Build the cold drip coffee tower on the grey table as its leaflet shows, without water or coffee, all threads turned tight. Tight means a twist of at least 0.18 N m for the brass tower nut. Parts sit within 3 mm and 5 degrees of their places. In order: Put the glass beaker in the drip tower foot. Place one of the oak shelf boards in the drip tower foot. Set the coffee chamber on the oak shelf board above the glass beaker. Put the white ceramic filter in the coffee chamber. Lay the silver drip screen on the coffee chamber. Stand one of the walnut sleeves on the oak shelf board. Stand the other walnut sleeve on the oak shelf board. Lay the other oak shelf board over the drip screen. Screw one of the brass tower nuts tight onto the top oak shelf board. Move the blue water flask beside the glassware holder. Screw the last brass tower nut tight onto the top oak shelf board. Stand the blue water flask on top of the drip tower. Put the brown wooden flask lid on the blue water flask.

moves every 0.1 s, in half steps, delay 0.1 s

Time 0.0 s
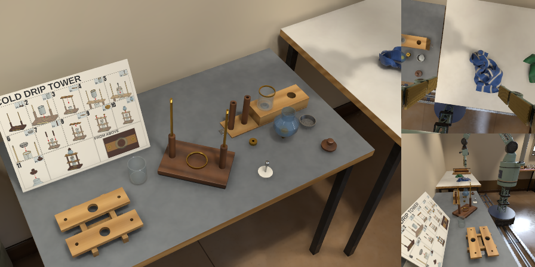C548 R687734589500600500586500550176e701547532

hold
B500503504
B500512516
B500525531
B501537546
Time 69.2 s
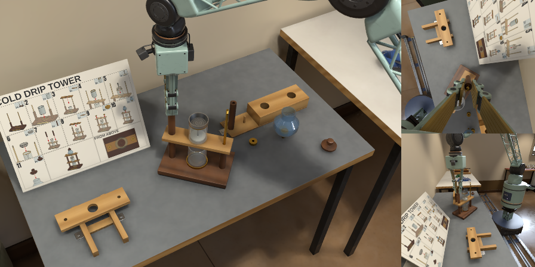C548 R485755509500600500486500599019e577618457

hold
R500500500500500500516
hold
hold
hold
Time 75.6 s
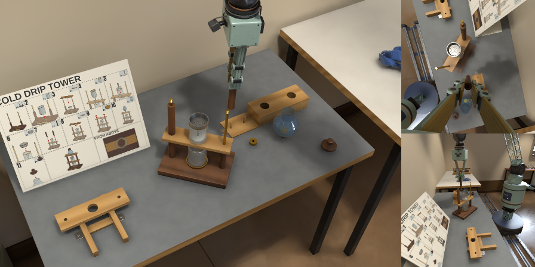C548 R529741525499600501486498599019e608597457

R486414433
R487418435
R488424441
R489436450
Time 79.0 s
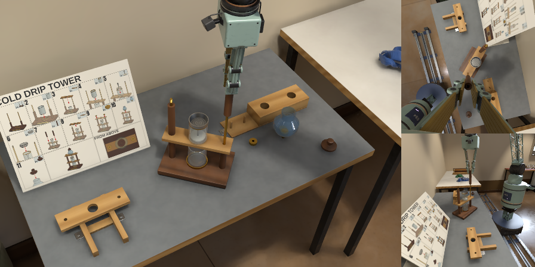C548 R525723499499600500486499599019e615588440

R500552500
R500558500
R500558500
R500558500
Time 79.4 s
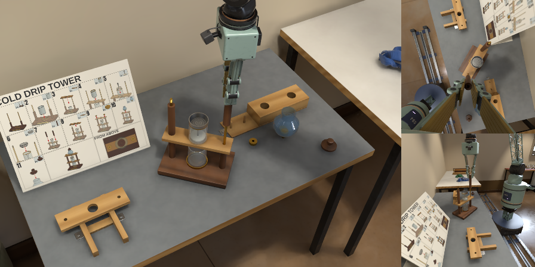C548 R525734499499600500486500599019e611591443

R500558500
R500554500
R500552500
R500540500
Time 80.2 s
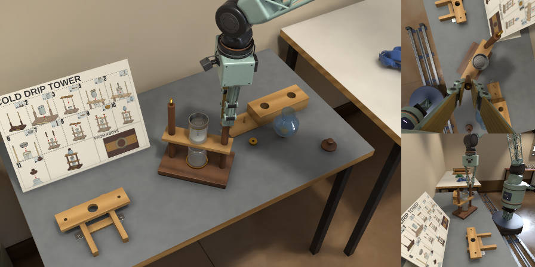C548 R525754499499600500486499599019e603596448

hold
hold
R500500500500500500516
hold
hold
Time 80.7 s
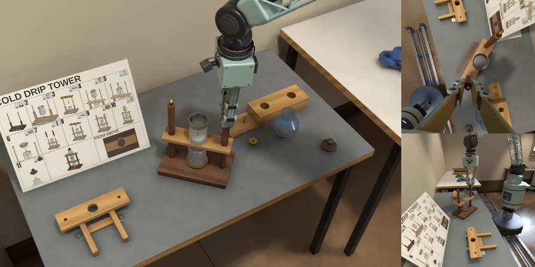C548 R525755499499600500486500599019e603597448

hold
hold
hold
R500492500
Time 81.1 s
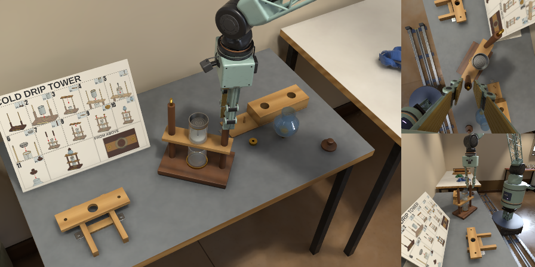C548 R525755499499600500486500599035e603597448

R500480500
R500458500
R500436500
R496426498500500500538
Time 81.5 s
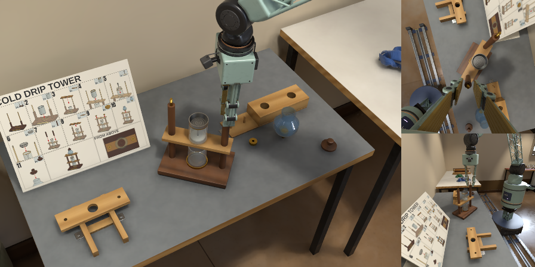C548 R525750499499600500486499599035e605595447

R490432495
R473460487499496498500
R450494477499494498500
R428526470499492498500
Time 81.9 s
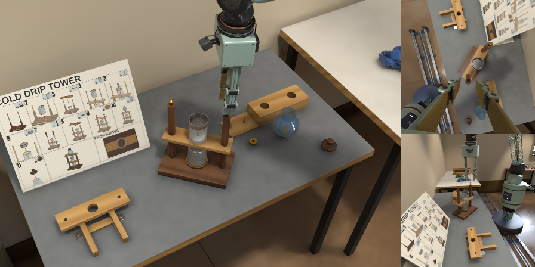C548 R522736498499600501485499599057e609592443

R415546464499490498500
R410554460500490500500
R412556459501490502500
R413554461499490503500
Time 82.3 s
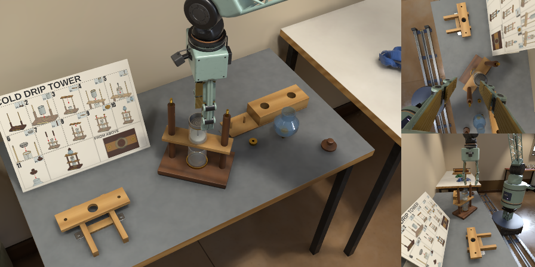C548 R505744491501600500479500598074e594599443

R410556460499490503500
R410556460500490504500
R410554460500490504500
R411554462500490504500
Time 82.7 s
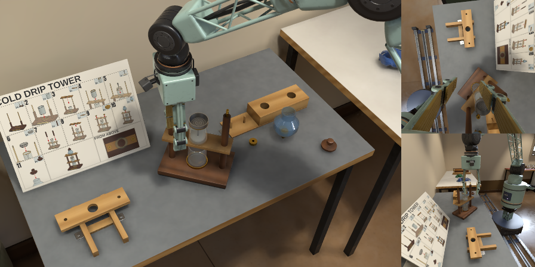C548 R486756482502600500472500596073e578610442

R409556461499488506500
R410554460499488506500
R410554460499490503500
R410556460499490503500
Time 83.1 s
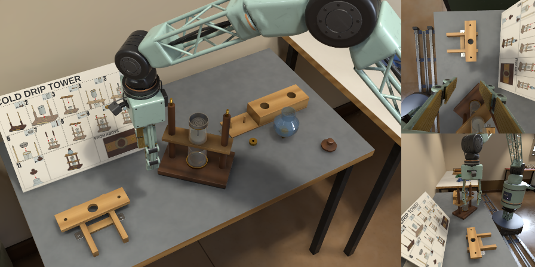C548 R467767473501600500464500593073e563623439

R409556461500490504500
R411554462500490504500
R410556460500490504500
R414558462499490506500
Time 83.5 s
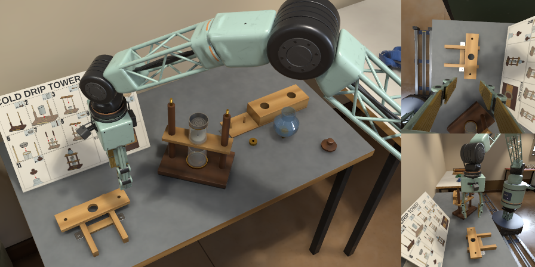C548 R448778465502600500457501590073e547640436

R421560465499490506500
R439560475
R460560485500496504500
R481548493
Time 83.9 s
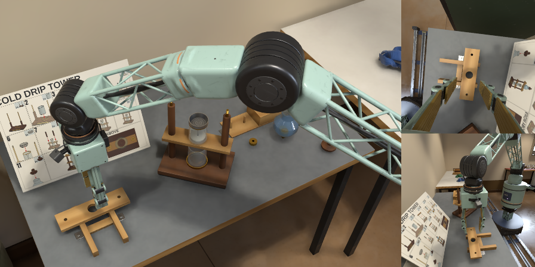C548 R432791457502600500452501588073e535658433

R491534496
R499518498
hold
hold
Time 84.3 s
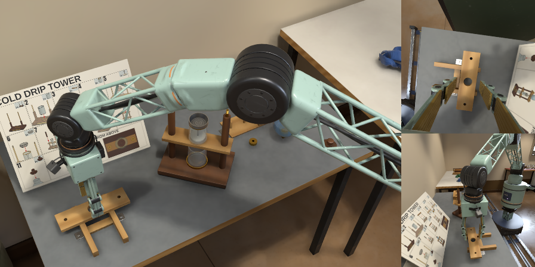C548 R429799456501600500451501587074e532663433

hold
hold
R498508501
R498516501
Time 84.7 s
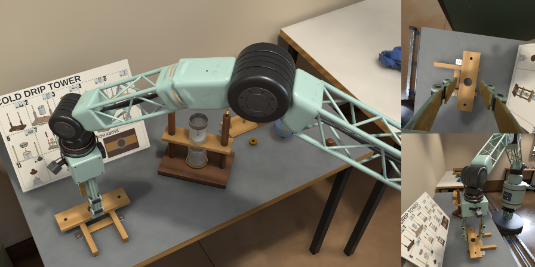C548 R429799456500600500451500587073e533663433

R499526498
R499526498
R499522498
R500514500
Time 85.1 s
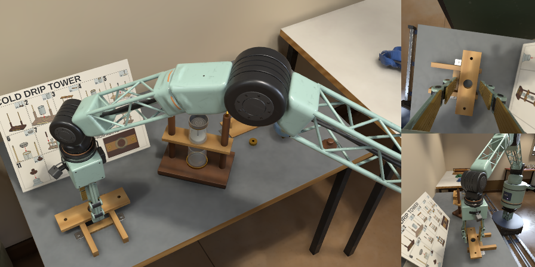C548 R429804456501600500451500587074e532666433

hold
hold
hold
R500500500501500502460
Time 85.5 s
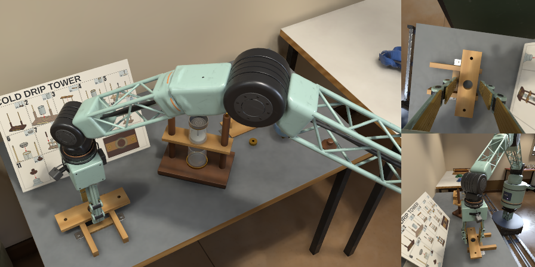C548 R429805456500600500451500587074e531666433

R500502500500500500460
R500500500500500500460
R498502501500500500460
R500498500500500500460
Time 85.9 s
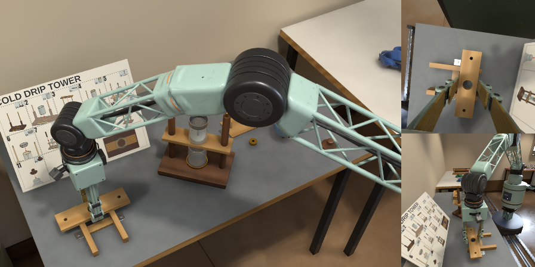C548 R429805456500600500451500587057e531666433

R500500500500500500490
R500500500500500500490
R500500500500500500490
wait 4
R500486500
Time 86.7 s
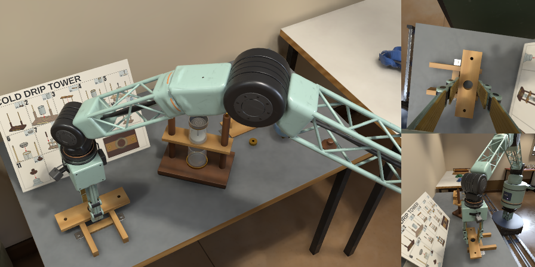C548 R429805456500600500451500587057e531666433

R503472501
R510446505500502500500
R520430513500506500500
R539422525499510498500
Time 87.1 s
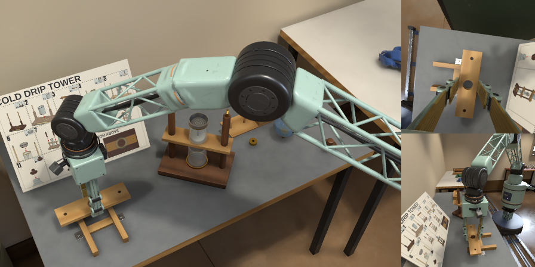C548 R430798457500600501452499588057e533662433

R556426536499516498500
R566430543499520498500
R571430545499520498500
R571434545500520496500
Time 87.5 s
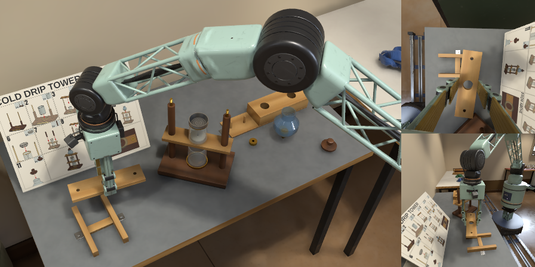C548 R443782465498600500463499593057e544645436

R571434545500520496500
R570434546500520496500
R570434546500520496500
R571436545500520496500
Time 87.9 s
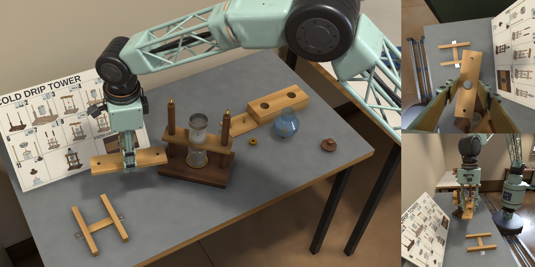C548 R458767474498600500477499597057e557630440

R571434545500520496500
R570434546500520496500
R570434546500522496500
R571434545501522497500
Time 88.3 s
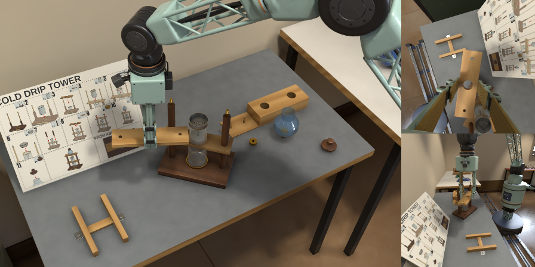C548 R473753484499600500492500600057e570618443

R571434545501520497500
R568434544501520497500
R570436546500520496500
R568438544500520496500
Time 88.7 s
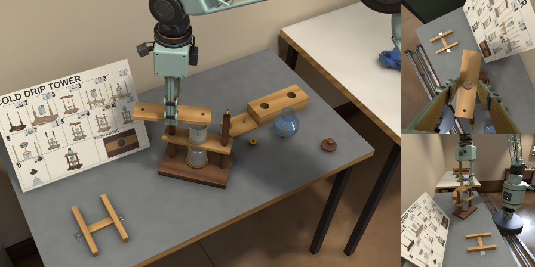C548 R488739493498600500508500600057e584607445

R563448543501518497500
R556472536501516497500
R548500531500514496500
R531528523501510497500
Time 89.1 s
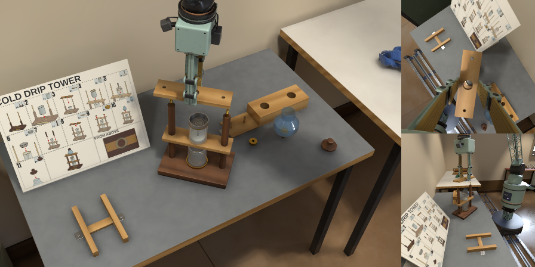C548 R501731502498600500521500598057e595600446

R517542513
R505538504
R501524502
hold
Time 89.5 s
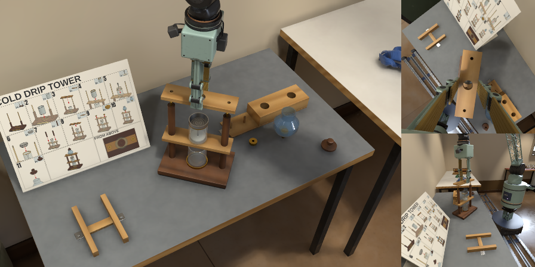C548 R505738504500600500524500597057e596601449

hold
hold
R500500500
hold
R500504500
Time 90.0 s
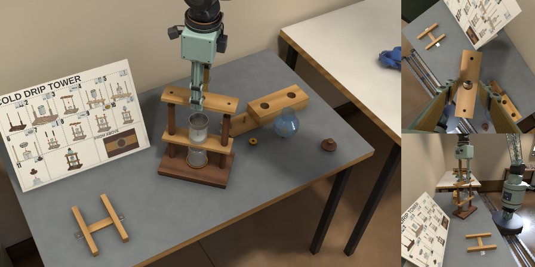C548 R505739504500600500524500597057e595601449

R497508499
R497510499
R500510500500502500500
R500510500
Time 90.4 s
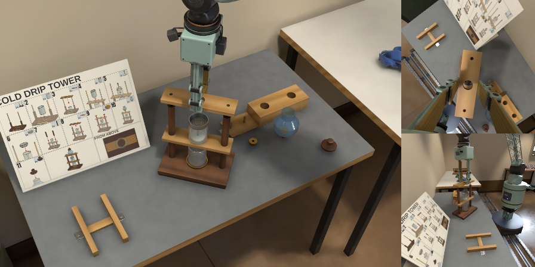C548 R504741504500600500524500597057e594602449

R500510500500500500500
R500510500
R500510500
R500510500
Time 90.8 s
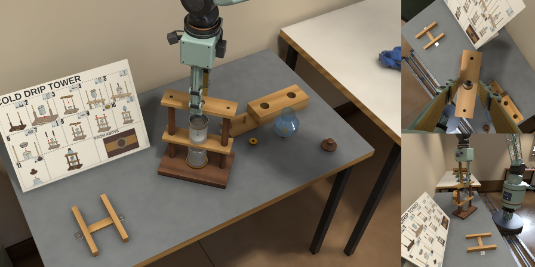C548 R505743504500600500524500597057e594602450

R500510500
R500510500
R500510500
R500510500
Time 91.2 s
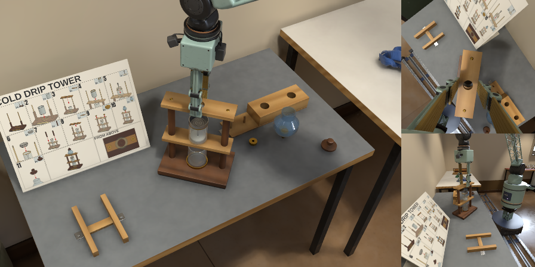C548 R504745504500600500524500597057e593603450

R500510500
R500508500
R500508500
hold
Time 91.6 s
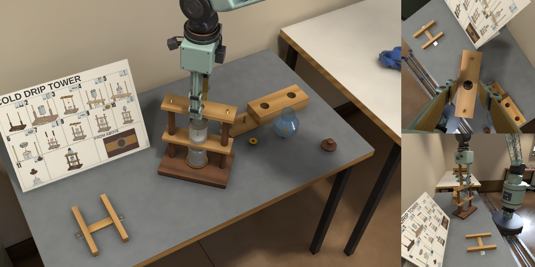C548 R504747504500600500524500597057e592604451

hold
hold
R500500500500500500514
hold
hold
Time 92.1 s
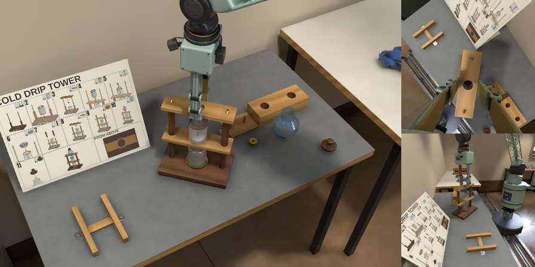C548 R504748504500600500524500597057e592604451

hold
R500494500
R500480500
R502460503500498500474
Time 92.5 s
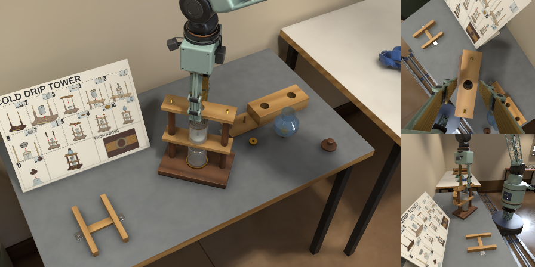C548 R504748504500600500524500597071e592604451

R506438513500496500500
R515436531500490500500
R526456555500480500500
R542488570499472498500
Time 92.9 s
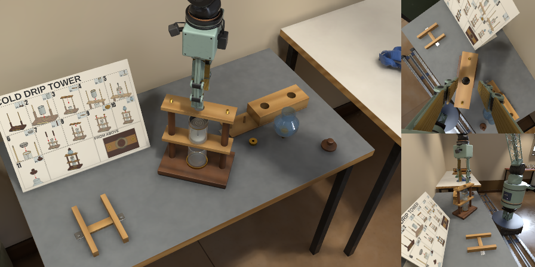C548 R506736507500600501521499598058e596601450

R559514569499466498500
R571536559500462500500
R578556548502462499500
R581568534502466499500
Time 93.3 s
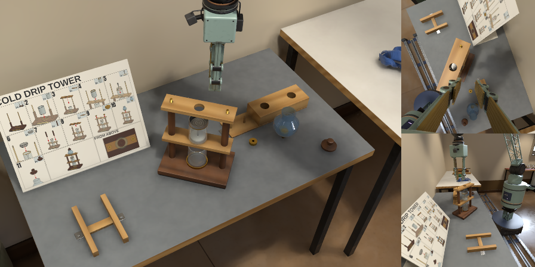C548 R517738521500600499496501600045e602601457

R578574522502468499500
R575580514502470499500
R570584510503472498500
R565590509503474498500
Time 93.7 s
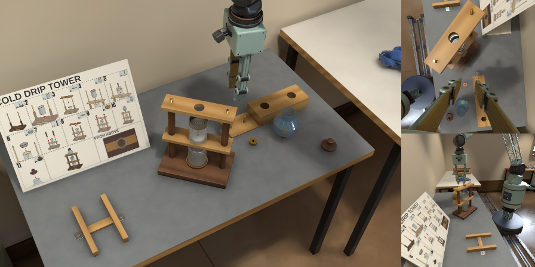C548 R534754527499600499471501596045e606601463

R558594508502478499500
R548600508502482499500
R538602504502486499500
R528602503502490499500
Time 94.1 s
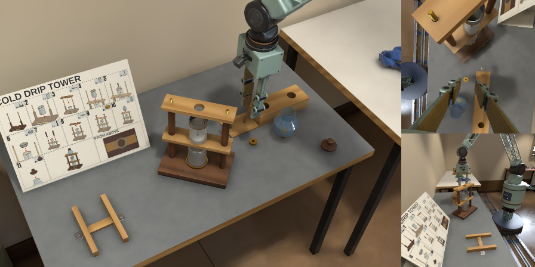C548 R547774529499600500455500589045e605605471

R518600503502492499500
R510590501
R506574498
R503552501
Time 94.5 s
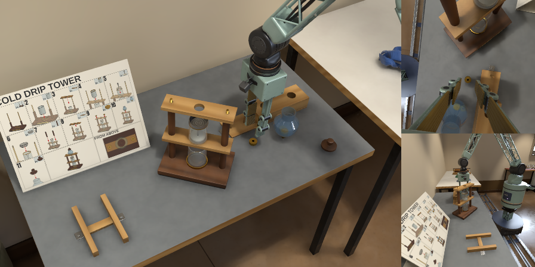C548 R551796529500600500450500586045e599615480

R500532500
R500518500
hold
R500500500500500500500
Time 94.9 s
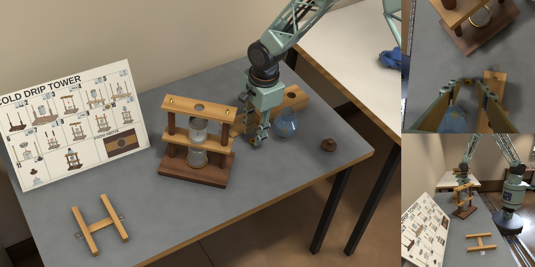C548 R551804529500600500450500586045e595620484

R500500500
hold
R500504500
R500510500
R500520500
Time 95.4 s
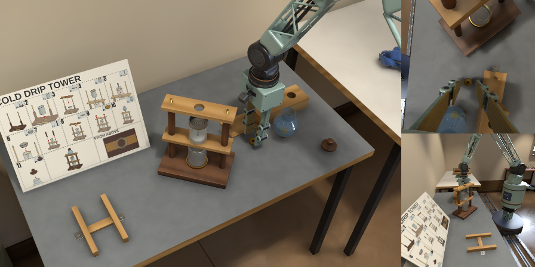C548 R551805529500600500450500586045e595620484

R499526498
R499526498
R500518500
R500508500
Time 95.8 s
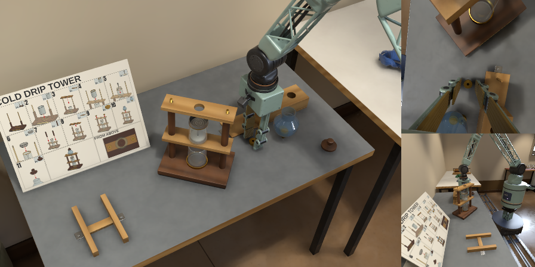C548 R551810529500600500450500586045e593623486

R500502500
hold
R500500500500500500460
R500502500500500500460
R500502500500500500460
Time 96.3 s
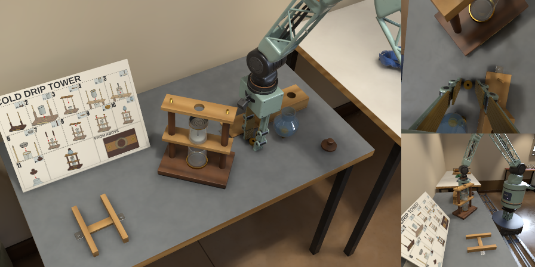C548 R551811529500600500450500586045e592624487

hold
hold
R500500500500500500460
hold
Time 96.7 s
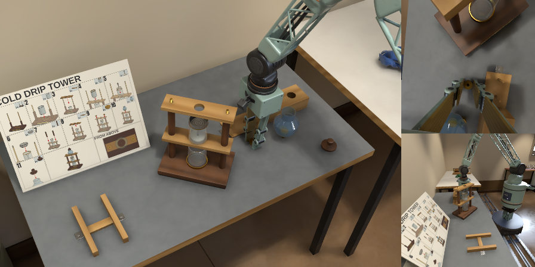C548 R551811529500600500450500586027e592624487

hold
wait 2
R500488500
R500470500
R497442502500498500500
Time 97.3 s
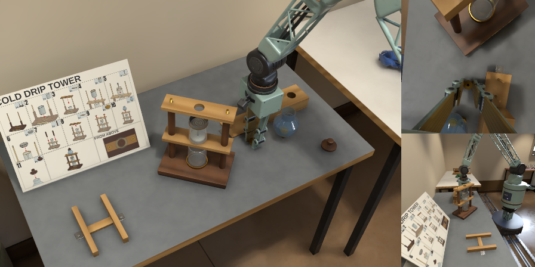C548 R551810529500600500450500586026e593624486

R490422504500494500500
R480406506499490498500
R468400509499486498500
R454402513499480498500
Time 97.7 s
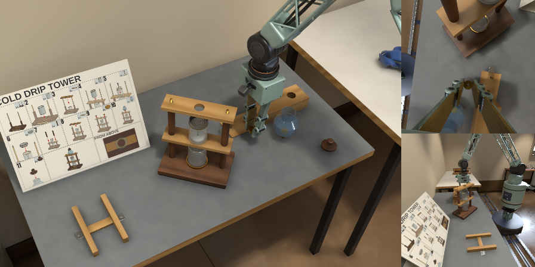C548 R549795530499600501446499584026e598615479

R445408514500474500500
R438412511500470500500
R433414507500466500500
R431418499500464500500
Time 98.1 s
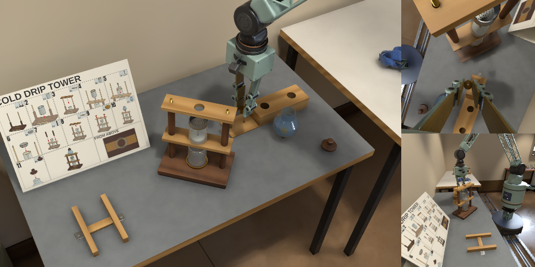C548 R538774532500600500432500573026e600609472

R429424493498464501500
R431432485499462503500
R430440480499462503500
R432446475501462502500
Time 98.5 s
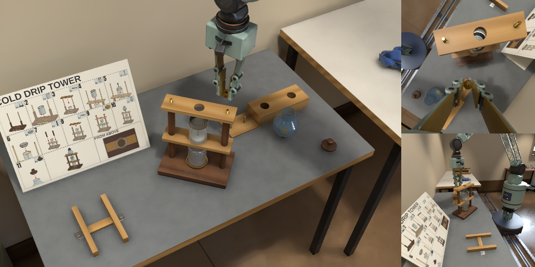C548 R524757531501600500415501552026e598607467

R432450472500462500500
R435454468498462501500
R437458464498462501500
R439460463498462501500
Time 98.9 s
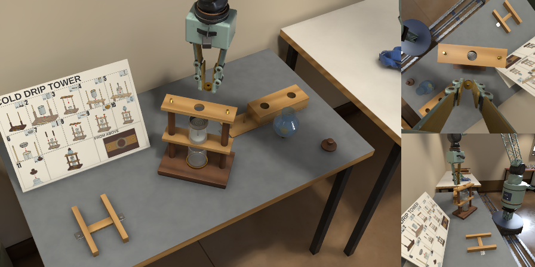C548 R510746525501600501403501526026e593607461

R438462462499464503500
R438464462499464503500
R440464462498464501500
R448472467498468501500
